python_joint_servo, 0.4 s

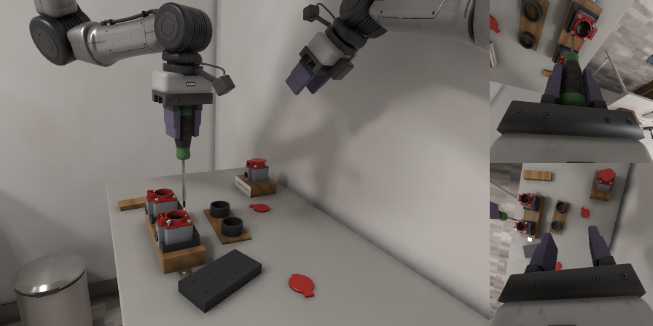R joints -19 37 -16 132 50 -62 -34, 293 -176 346, 29 60 -74, 91 -42 0, 50. L joints 26 20 -99 121 21 -100 -20, 142 19 257, 3 5 -100, -86 52 0, 29. Torso joints 692. Base. Camera -353 -271 372, 91 30 -30, 33 -94 4
right.servo_j([-0.336, 0.653, -0.276, 2.302, 0.868, -1.089, -0.593])
right.gripper.move(0.050)
left.servo_j([0.446, 0.345, -1.726, 2.106, 0.373, -1.744, -0.341])
left.gripper.move(0.029)
torso.move(0.692)
base.move(0.000, 0.000, 0.000)

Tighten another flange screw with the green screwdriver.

right.servo_j([-0.335, 0.652, -0.276, 2.303, 0.867, -1.090, -0.593])
left.servo_j([0.162, 0.344, -1.414, 2.101, 0.237, -1.837, 0.340])
left.gripper.move(0.000)
